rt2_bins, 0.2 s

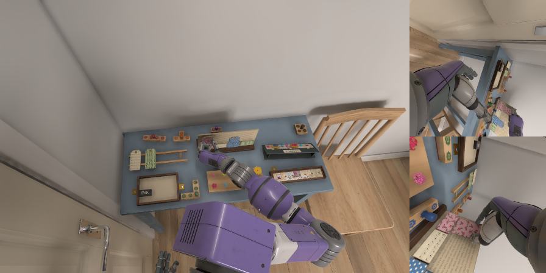R 207 -545 126, 37 -87 -34, 92 39 -1, 18, tips 15 23 124, 16 66 125, 7 45 63, -10 43 56. L 211 -111 65, 1 -99 14, -58 11 81, 96, tips 15 12 123, 21 -106 124, 4 -106 125, -13 -107 122. Base. Camera 89 -126 979, 14 -46 -88, -96 -29 0

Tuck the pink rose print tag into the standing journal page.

0 129 126 127 127 124 128 248 128 128 128 128 128 128 128 128 128 128 128 128 128 128 128 128 128 128 0 128 128 128 128 128 128 128 128 128 128 128 128 128 128 128
